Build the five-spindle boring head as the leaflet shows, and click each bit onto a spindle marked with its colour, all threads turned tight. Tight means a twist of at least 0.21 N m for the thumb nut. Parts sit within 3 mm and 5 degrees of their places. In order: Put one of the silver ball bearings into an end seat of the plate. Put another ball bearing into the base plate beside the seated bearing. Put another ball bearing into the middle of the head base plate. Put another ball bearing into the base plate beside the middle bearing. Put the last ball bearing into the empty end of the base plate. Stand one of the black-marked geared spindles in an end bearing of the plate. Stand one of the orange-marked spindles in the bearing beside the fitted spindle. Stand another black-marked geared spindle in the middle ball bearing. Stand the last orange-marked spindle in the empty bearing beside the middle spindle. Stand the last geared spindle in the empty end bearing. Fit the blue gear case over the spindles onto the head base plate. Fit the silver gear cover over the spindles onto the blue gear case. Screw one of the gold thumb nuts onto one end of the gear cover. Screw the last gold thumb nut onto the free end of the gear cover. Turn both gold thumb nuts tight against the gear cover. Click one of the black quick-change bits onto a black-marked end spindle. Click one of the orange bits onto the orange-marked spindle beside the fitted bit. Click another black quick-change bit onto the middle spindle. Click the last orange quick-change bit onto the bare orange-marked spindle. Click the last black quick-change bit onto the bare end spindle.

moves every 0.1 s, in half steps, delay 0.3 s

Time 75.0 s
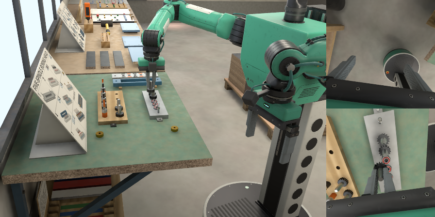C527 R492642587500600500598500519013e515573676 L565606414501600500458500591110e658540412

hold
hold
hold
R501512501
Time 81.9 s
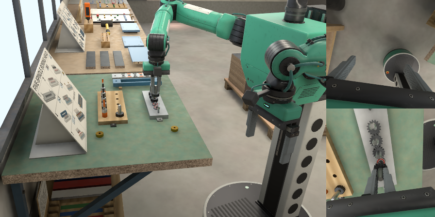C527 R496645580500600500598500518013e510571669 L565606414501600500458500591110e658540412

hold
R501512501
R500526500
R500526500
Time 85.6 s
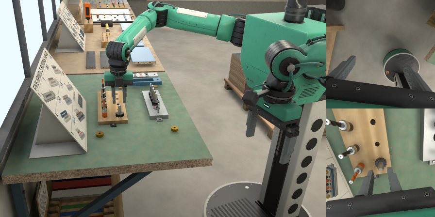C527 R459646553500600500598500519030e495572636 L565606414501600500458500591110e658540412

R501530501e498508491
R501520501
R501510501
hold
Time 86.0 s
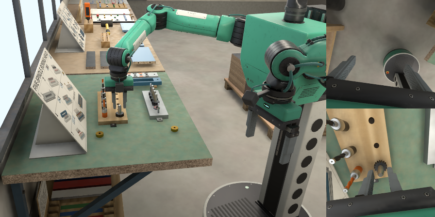C527 R459654553500600500598500519030e495575635 L565606414501600500458500591110e658540412

hold
R501498501500500500470
hold
hold
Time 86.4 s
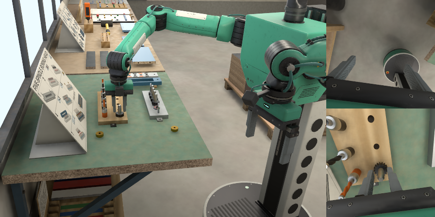C527 R459656553500600500598500519030e495576635 L565606414501600500458500591110e658540412

hold
R503490503
R503476503
R510462505
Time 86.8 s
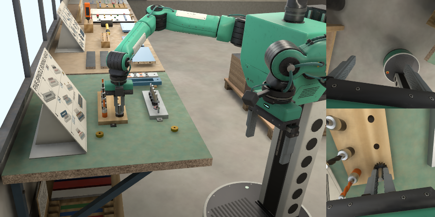C527 R459656553500600500598500519013e495576635 L565606414501600500458500591110e658540412

R526456514
R548458527
R567464536
R581472543
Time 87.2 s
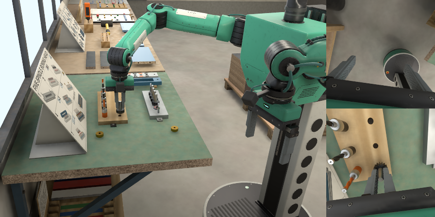C527 R462649554500600500598500519013e496572638 L565606414501600500458500591110e658540412

R587478546e521488554
R587482546e523488552
R587486543e523496552
R579494540e520500544
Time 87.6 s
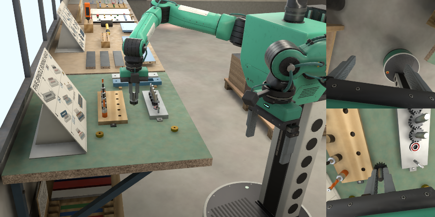C527 R476644561499600500598501519013e499570647 L565606414501600500458500591110e658540412

R566504535e517504534
R545514524e509508519
R521524511e501510507
R505522503
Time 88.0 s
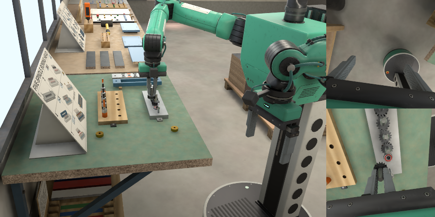C527 R494642570499600500598501519013e504568659 L565606414501600500458500591110e658540412

hold
R503500500
hold
R501498501
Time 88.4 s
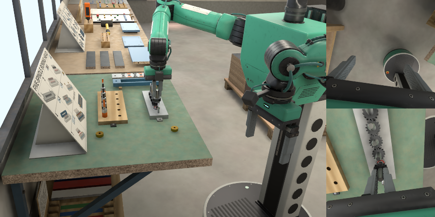C527 R498646572500600500598500519013e505570662 L565606414501600500458500591110e658540412

R501504501
R501514501
R501520501
R500520500
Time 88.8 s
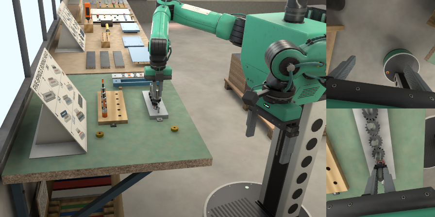C527 R498647572500600500598500519013e505571662 L565606414501600500458500591110e658540412

R501516501
R501514501
R501514501
R501514501
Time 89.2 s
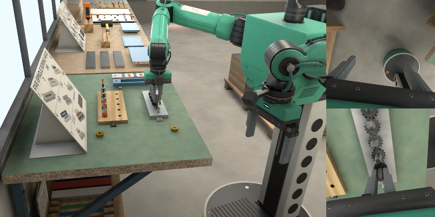C527 R498651572500600500598500519013e505573661 L565606414501600500458500591110e658540412

R501510501
hold
hold
hold
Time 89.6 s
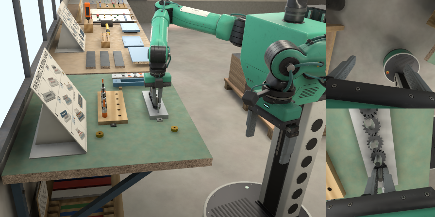C527 R498654572500600500598500519013e504574661 L565606414501600500458500591110e658540412

R501504501499500499514
hold
R503504503500500500500
hold
R501486501
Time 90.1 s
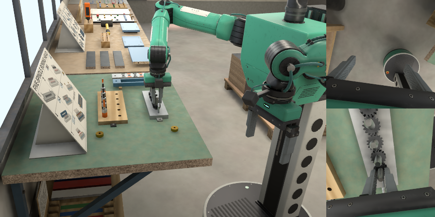C527 R498654572500600500598500519027e504574661 L565606414501600500458500591110e658540412

R501468501
R498446510500506500504
R492422524500514500500e520468528
R485420540500524500506
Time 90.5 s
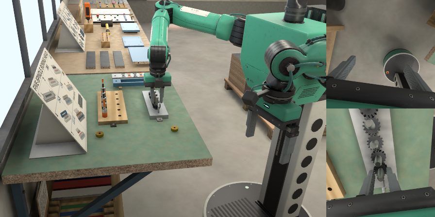C527 R498652572500600500598500519027e505573661 L565606414501600500458500591110e658540412

R480436553500532500500
R477458561500536500506
R474472564500538500500
R474482564500538500506
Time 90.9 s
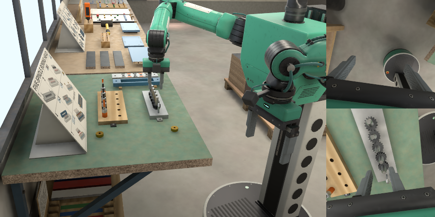C527 R495638578500600500600500505037e509569667 L565606414501600500458500591110e658540412

R477488561500538500500
R477492561501538501506
R475496562503538500500e531506534
R475500562501538499506
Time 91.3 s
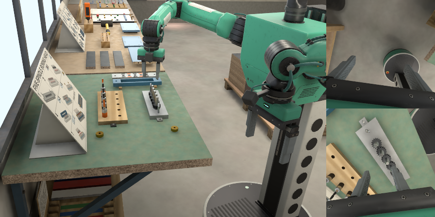C527 R489632592500600499597500476049e517570679 L565606414501600500458500591110e658540412

R475502560500538500500
R477504561501538501506
R477502561501536501500
R475502562500536500506
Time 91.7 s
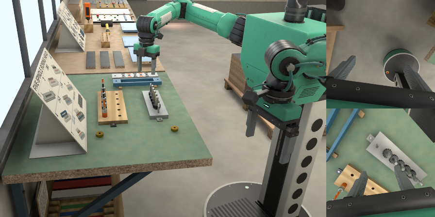C527 R483632607501600500584499446061e527574689 L565606414501600500458500591110e658540412

R477502561500538500500
R477502561501538501500
R475504560501538501500
R475506560500538500500
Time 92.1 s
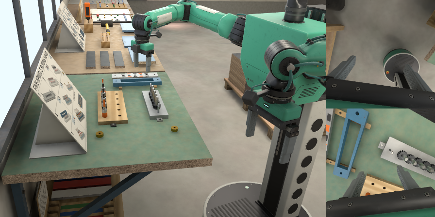C527 R477633621501600500565499424073e534578695 L565606414501600500458500591110e658540412

R477506561500536500500
R477508561501536501500
R477510558501536501500
R482516549500530500500
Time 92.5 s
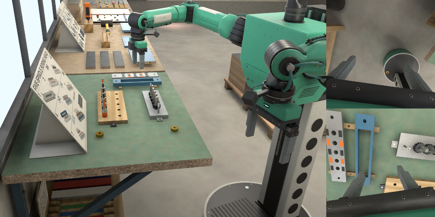C527 R472634632501600500543499410073e537580698 L565606414501600500458500591110e658540412

R488522529500518500500
R496520514501508501500
hold
hold
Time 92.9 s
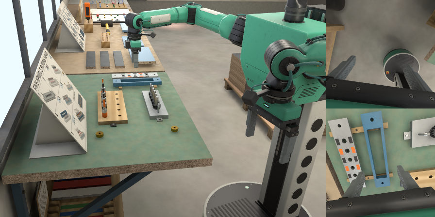C527 R468638644501600499521499402073e541582700 L565606414501600500458500591110e658540412

R503498500500500500500
hold
R501506499
R501520499
R503540500
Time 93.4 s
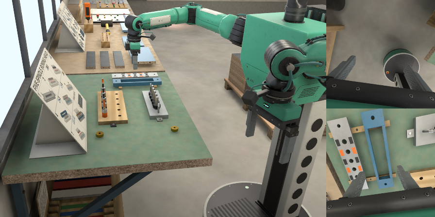C527 R467640645500600500518500402073e542582700 L565606414501600500458500591110e658540412

R503560500
R503570500
R503568500
R503556500
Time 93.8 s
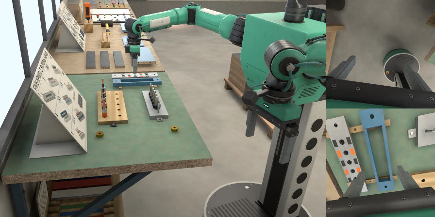C527 R467647645500600500518500402073e541583700 L565606414501600500458500591110e658540412

R503536500
R503518500
R503506500
hold
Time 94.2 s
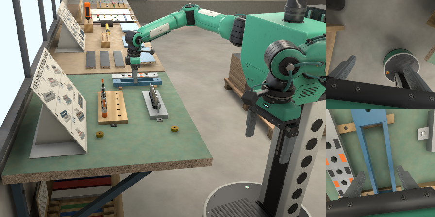C527 R467660645500600500518500402073e540583699 L565606414501600500458500591110e658540412

hold
R503498500500500500460
R503498500500500500460
R503498500500500500460
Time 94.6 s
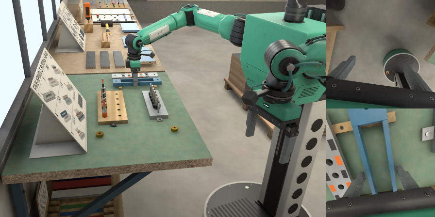C527 R468662645500600500518500402073e539584699 L565606414501600500458500591110e658540412

R501498501500500500490
R501486499500498500490
R503468497500498500490
R508450485500490500500
R517434468500478500500
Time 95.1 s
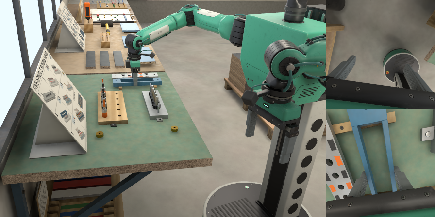C527 R468662645500600500519500402058e539584699 L565606414501600500458500591110e658540412

R522436456500468500500e492486494 Le496496501
R524452449500464500500
R524464449500462500500
R525472450500462500500
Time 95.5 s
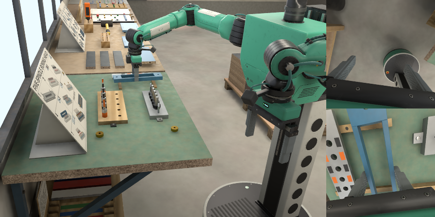C527 R469653642500600500527500404058e540583699 L565606414501600500458500591110e658540412

R525474450500464500500
R525476450500464500500
R525480450499464499500
R526482448499462499500
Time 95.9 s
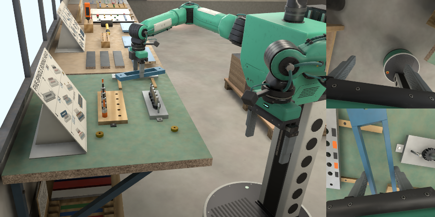C527 R474645630500600500554500416058e537581698 L565606414501600500458500591110e658539412

R524484449500462500500e474484480
R525484450500464500500e472480474
R525482450500464500500
R525484450500464500500
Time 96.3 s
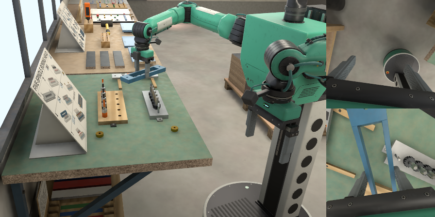C527 R479642619500600500576500435058e533579694 L565606414501600500458500591110e658539412

R525486450500462500500
R525488450500462500500
R525488450499464499500
R525488450499464499500
